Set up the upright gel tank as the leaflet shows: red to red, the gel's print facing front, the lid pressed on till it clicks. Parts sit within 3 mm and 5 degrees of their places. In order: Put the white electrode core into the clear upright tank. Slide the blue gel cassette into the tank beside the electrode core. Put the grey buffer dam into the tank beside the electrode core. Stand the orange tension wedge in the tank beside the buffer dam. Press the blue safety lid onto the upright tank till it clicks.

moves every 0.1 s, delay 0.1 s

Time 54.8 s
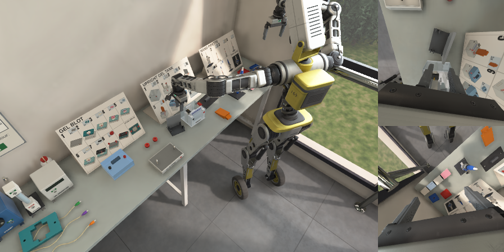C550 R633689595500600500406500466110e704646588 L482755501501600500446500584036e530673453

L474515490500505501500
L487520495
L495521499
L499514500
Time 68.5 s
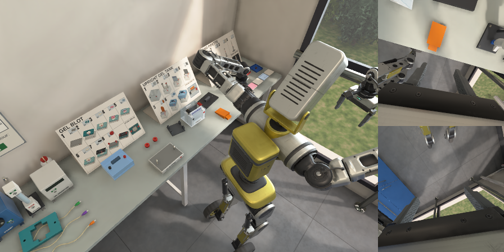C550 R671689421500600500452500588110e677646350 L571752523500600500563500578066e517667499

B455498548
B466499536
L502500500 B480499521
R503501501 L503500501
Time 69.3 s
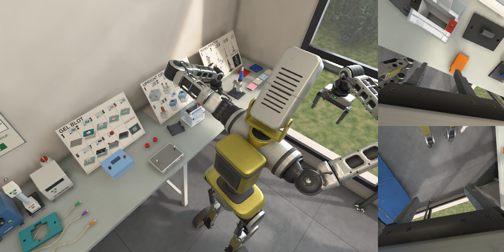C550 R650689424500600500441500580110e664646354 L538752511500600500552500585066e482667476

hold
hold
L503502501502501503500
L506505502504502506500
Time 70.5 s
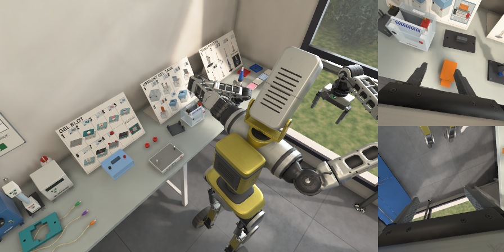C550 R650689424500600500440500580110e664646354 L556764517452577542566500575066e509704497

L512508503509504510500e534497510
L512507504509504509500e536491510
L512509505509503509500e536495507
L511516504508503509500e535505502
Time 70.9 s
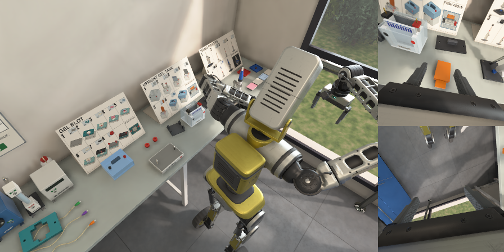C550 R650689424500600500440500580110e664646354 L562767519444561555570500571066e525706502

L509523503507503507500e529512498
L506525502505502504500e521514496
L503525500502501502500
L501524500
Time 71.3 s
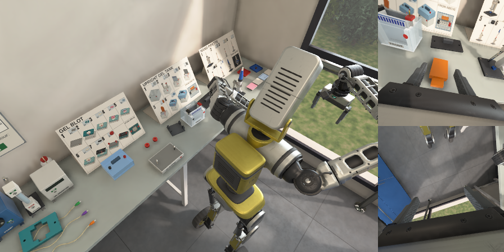C550 R650689424500600500440500580110e664646354 L565776520440550563572500569066e538709501

L500519500500500500500
L500511500
hold
hold
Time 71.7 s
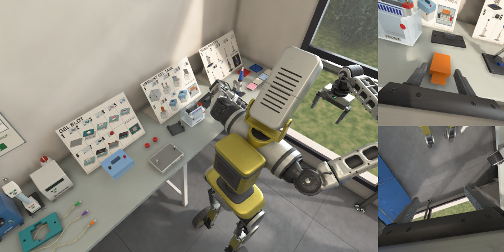C550 R650689424500600500440500580110e664646354 L565783520440550563572500569066e541714500

hold
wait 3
L500507500
L500514500
L501519500
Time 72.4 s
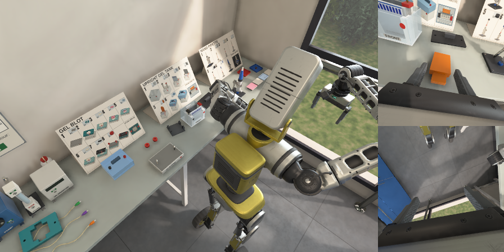C550 R650689424500600500440500580110e664646354 L565784520440550563572500569066e541714500

L502520500
L501513500
L500506500500501500460
L500501500500501500460
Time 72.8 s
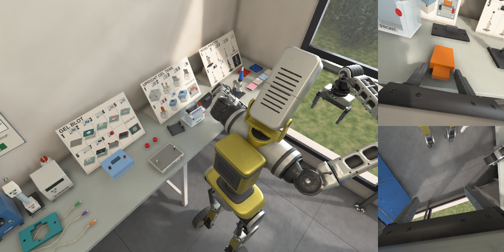C550 R650689424500600500440500580110e664646354 L566791520440550563572500569066e544718498

L500500499500500500460
hold
L500500500
L500500500500500500460
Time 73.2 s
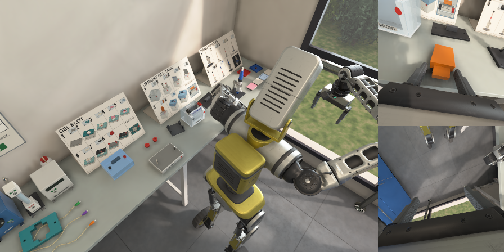C550 R650689424500600500440500580110e664646354 L566792520440550563573500569062e544719498

L500500500500500500490
L500500500500500500490
L500499500500500500490
L500493500
L500484500499500499500
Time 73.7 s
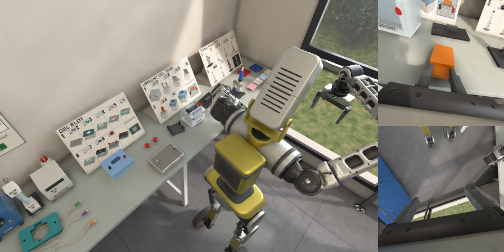C550 R650689424500600500440500580110e664646354 L566791520440550563573500569039e544719498

L501472500496501496500
L502462500492501492500
L502454499489501489500
L502449498487502487500
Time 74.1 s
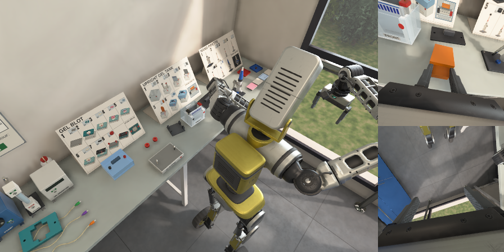C550 R650689424500600500440500580110e664646354 L566778520446560559574499568039e537711501

L501447498486502486500
L498448498485502486500
L490451499484502485500
L480454501484502483500
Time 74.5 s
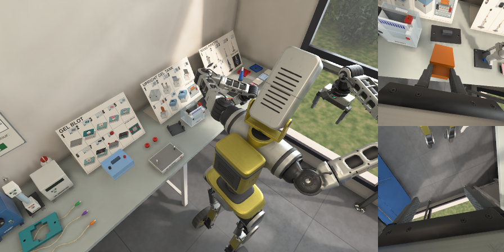C550 R650689424500600500440500580110e664646354 L566755519464582545576498565039e518696502

L465461502483502482500
L453469503482502482500
L446476504482502483500e437489449
L443479505482502483500e451497449
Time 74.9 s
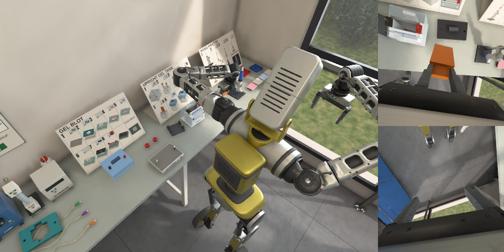C550 R650689424500600500440500580110e664646354 L549739520490597522576494564039e490685488

L442481505482501483500e463501454
L442481504483501484500e475503464
L442480504483502484500e485506475
L443480504483502484500
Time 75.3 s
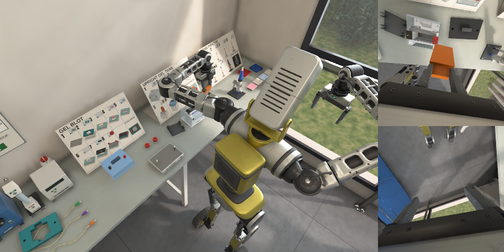C550 R650688424500600500440500580110e664646354 L524730522516599495576491565039e473685468

L448483504484501486500e500496499
L455488503486501488500e503486504
L466499502490501491500e504484506
L477511502493501495500e505489506
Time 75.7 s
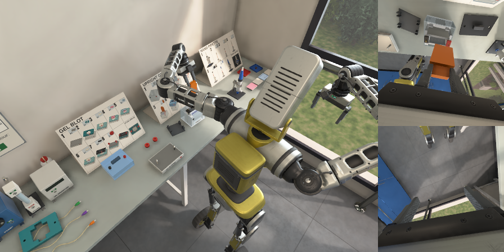C550 R650689424500600500440500580110e664645354 L503724523537589474574489566039e472683466

L487519502496501498500e505493507
L494523501498500499500
L498524500
L499521500
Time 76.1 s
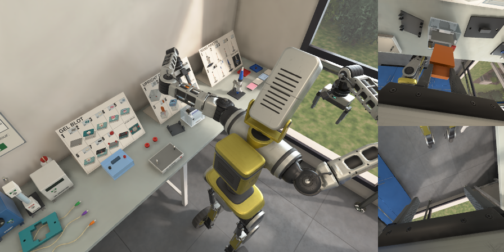C550 R650689424500600500440500580110e664646354 L498732523540586468574490566039e473681469

L500513500
L500506500
hold
hold
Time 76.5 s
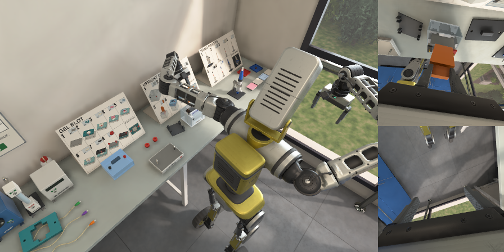C550 R650689424500600500440500580110e664646354 L497738523540586469574490566039e473682469

hold
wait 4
L502505501
L504512502
L503520502
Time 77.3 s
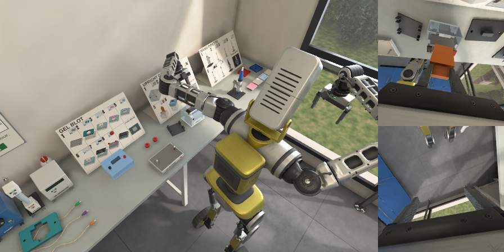C550 R650689424500600500440500580110e664646354 L498739524540586469574490566039e473682469

L501526500
L501530499
L502530498
L502527498
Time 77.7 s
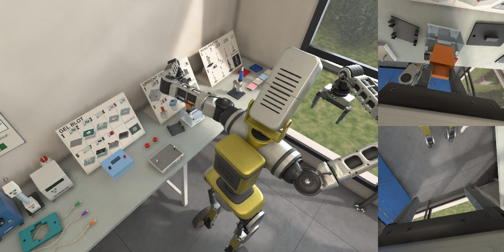C550 R650689424500600500440500580110e664646354 L499751524540586468574490566039e475684471

L502522497
L501516498
L500512498
L499509498
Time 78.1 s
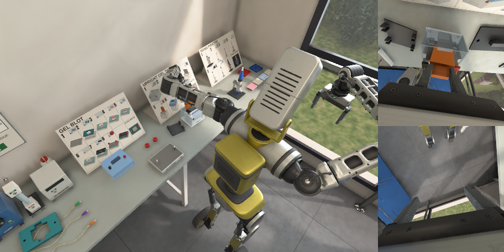C550 R650689424500600500440500580110e664646354 L500760523540586469574490566039e475686473

L500507498
L502508500498500502500
L503509502497500504500
L504511503496500504500
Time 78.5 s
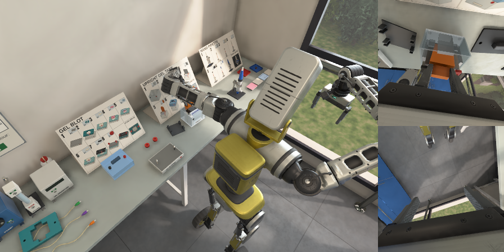C550 R650689424500600500440500580110e664646354 L500764522538586467574492566039e476687474

L504512502496500504500
L503512501497500503500
L501511501
L500506501
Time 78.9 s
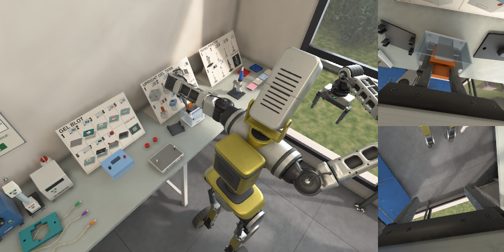C550 R650689424500600500440500580110e664646354 L501769523534586463575499567039e481688479

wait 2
L500502500
L500504500
L500505500
L500506500
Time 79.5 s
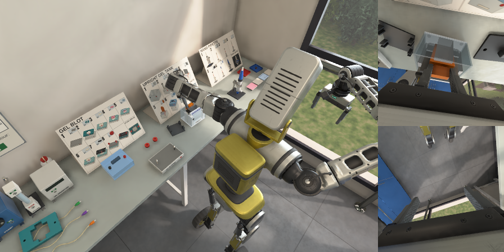C550 R650689423500600500440500580110e664646354 L502770523534586463575499567039e482688480

hold
hold
L500503500
L500501500500500500513
L500500500
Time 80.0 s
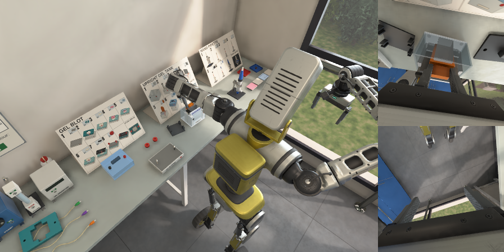C550 R650689423500600500440500580110e664646354 L502770523534586462575500567043e482688481

hold
hold
L500499500
L500494500
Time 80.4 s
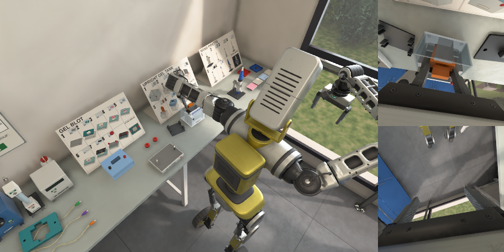C550 R650689424500600500440500580110e664646354 L502770523534586462575500567052e482688480

L500486500
L500476500
L498470500501499500497
L493474500502495502500
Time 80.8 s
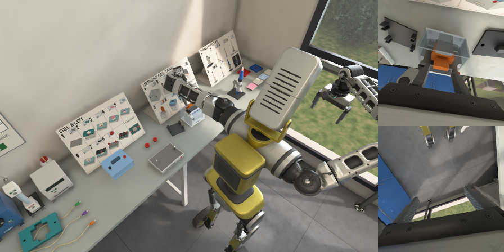C550 R650689424500600500440500580110e664646354 L502762523534586463574499567052e480687478

L487482500504490504500
L483486501505485506500
L481487501505484507500
L485490501504487506500
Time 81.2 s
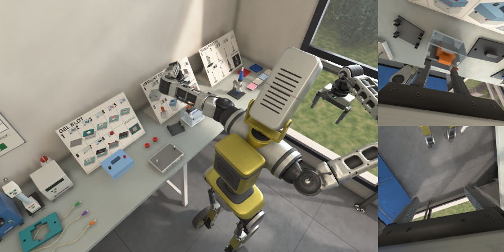C550 R650689424500600500440500580110e664646354 L496754524533591474562500578049e474683470

L490494501503492504500
hold
L499499500500499500500
L500500500
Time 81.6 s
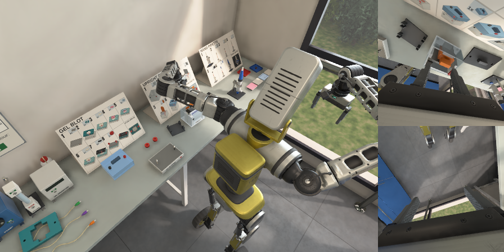C550 R650689424500600500440500580110e664646354 L492752524531593481554500584049e471681465

hold
hold
B501500506
B501500517
B500500530
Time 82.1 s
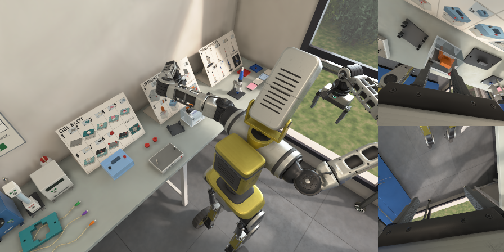C550 R650689425500600500439500580110e664646355 L490751523531593481552500585049e471681464

R499500501 L498500499 B499500541
B500500551
B500500559
B500500566
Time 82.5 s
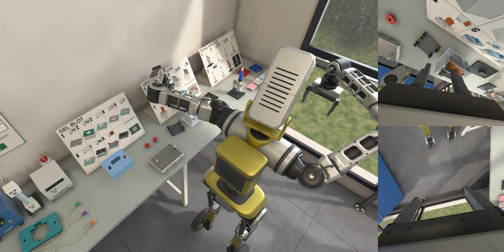C550 R642689436500600500429500571110e666646367 L471751512533593486540500591049e461681453

B500500572
L499500499 B500500576
B500500577
B500500576
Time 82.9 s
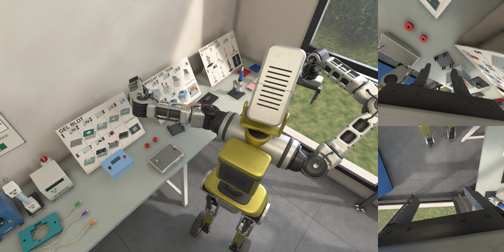C550 R627689453500600500415500553110e666646390 L443751489536593493519500598049e447681430

B500500573
B500500568
B500500562
R500500500 B500500554
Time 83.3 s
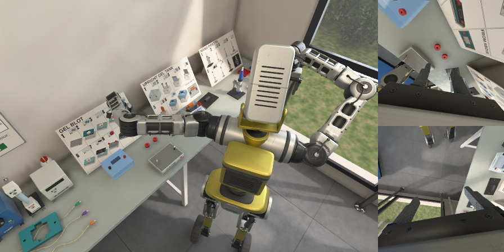C550 R610689466500600500406500534110e661646414 L422751461536593501497500600049e439681403

L500500501 B500500545
B500500534
L501500501 B500500522
R501500500 L501500501 B500500510
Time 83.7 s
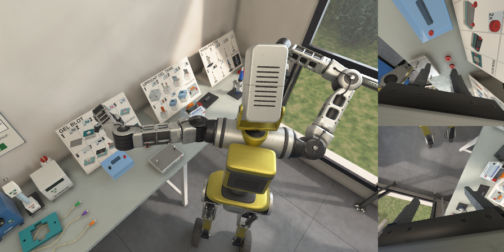C550 R598689472500600500402500522110e655646428 L413752443536593506485500599049e436681386

L501500501
R501500500
hold
hold
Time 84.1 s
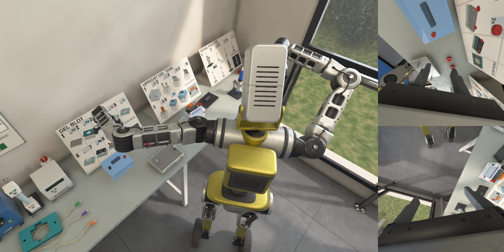C550 R597689472500600500402500521110e654646429 L413752442536593506484500599049e436681384

L498502498500498501500
L495505495499495503500
L490509491499490506500
L486513487498485508500
L481518481496480510500
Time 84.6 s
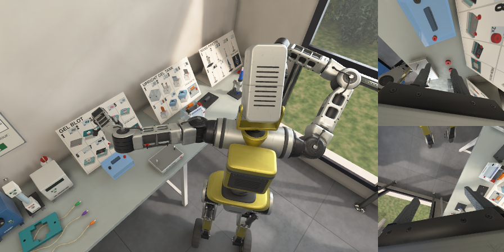C550 R597689472500600500402500521110e654646429 L410754440531595508476500597049e437680382

L478521477494476512500
L477522476493475513500
L478521477493477512500
L482517480493481509500
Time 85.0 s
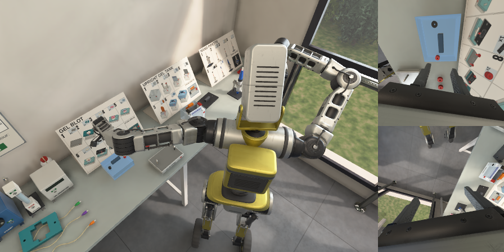C550 R597689472500600500402500521110e654646429 L401762431511599507445500584049e439678377

L487515485494485506500
L493516492497491504500
L497517497499497502500
L499512499
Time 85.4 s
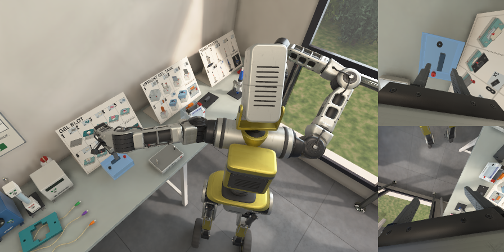C550 R597689472500600500402500521110e654646429 L396770424500600500427500569049e438677379

L500505500
hold
hold
hold
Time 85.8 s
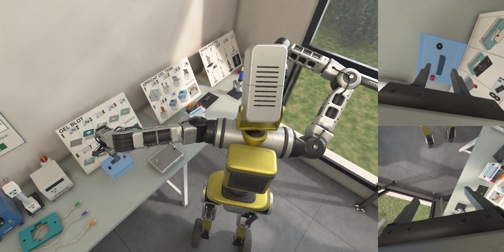C550 R597689472500600500402500521110e654646429 L395773424500600500427500569049e438678380

hold
L500500500
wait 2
L500507500
L501513500
L501518501
L501519500500499500500
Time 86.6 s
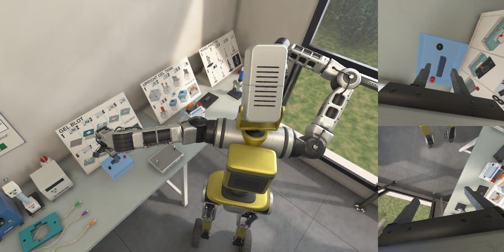C550 R597689472500600500402500521110e654646429 L396776424500600500427500569049e437680381

L501513500
L500506500500500500460
L500502500500500500460
L500500500500500500471
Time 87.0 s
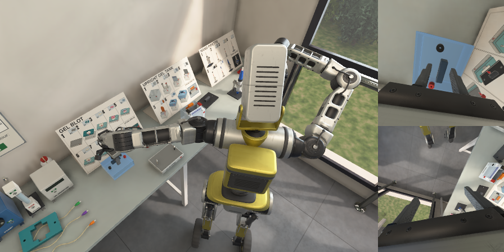C550 R597689472500600500402500521110e654646429 L396782424500600500427500568029e436682384

hold
L500499500
L500494500
L500485500
L501471501
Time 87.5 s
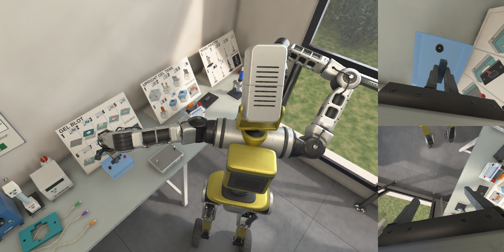C550 R597689472500600500402500521110e654646429 L396781424500600500427500568015e436682383

L505460504
L515457512
L526461522500501500500
L537472532
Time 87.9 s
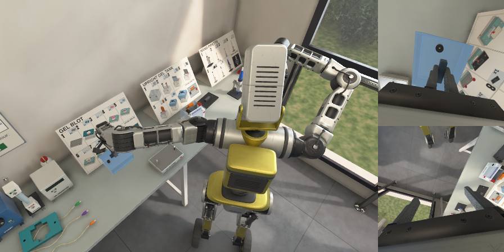C550 R597689472500600500402500521110e654646429 L399765426500600500427500568015e439674378

L544482538500501500500
L547486540500501501500
L547487540500501501500
L547487540500501500500
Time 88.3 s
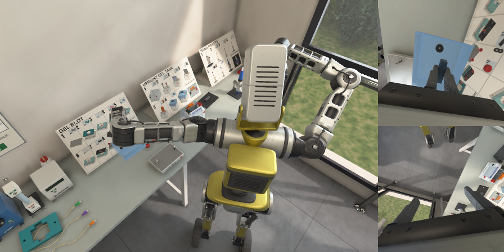C550 R597689472500600500402500521110e654646429 L417756442498600500428499570015e439668381

L546487541501501500500e493508523
L546487541501501500500e492513527
L546486540500501500500e492516532
L547486540500501501500
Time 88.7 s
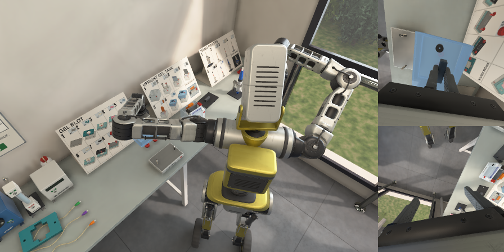C550 R597689472500600500402500521110e654646429 L437750460498600500429498571015e436670392

L547487540
L547487540500501500500
L546487540500501500500
L546487540501501501500
